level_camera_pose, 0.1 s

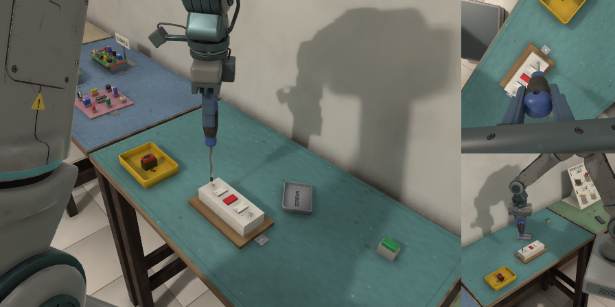R -31 364 594, 0 100 1, 8 -1 100, 31. Base. Camera 589, 1 61 79, 100 -2 0
R492591399500600501508499600031 B500500500

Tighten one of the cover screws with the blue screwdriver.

R492591398500600501455499590022
